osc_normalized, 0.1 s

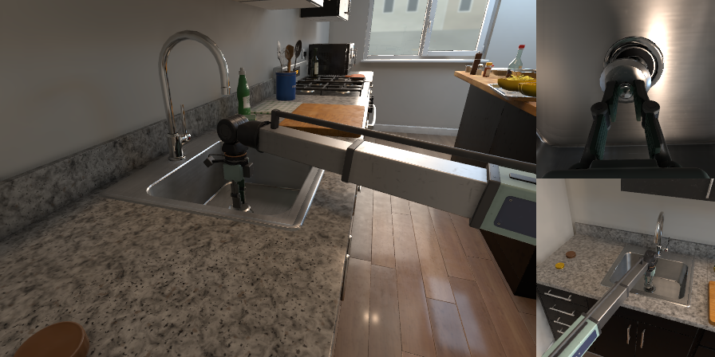R 915 -211 808, 0 0 -100, 1 -100 0, 19. Base. Camera 562 499 1254, 31 -85 -43, -94 -33 -2

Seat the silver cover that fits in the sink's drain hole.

[0.004, -0.007, -0.032, 0.000, 0.000, 0.000, 1.00, 0.000, 0.000, 0.000]
